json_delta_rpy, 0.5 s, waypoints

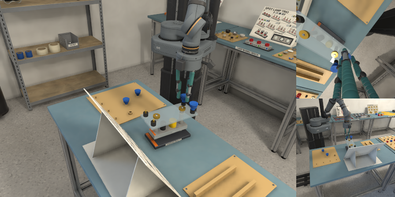R 389 267 161, 1 0 -100, -56 -83 -1, 33. Base. Camera 1167 622 678, -69 -48 -54, -58 81 2

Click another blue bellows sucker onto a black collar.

{"arm": {"position": {"x": 0.0, "y": 0.0, "z": 1.9}, "rotation": {"roll": 0.1, "pitch": 0.5, "yaw": 0.0}, "grip": 0.35}, "base": {"forward": 0.0, "left": -0.1, "turn_left": 0.0}}
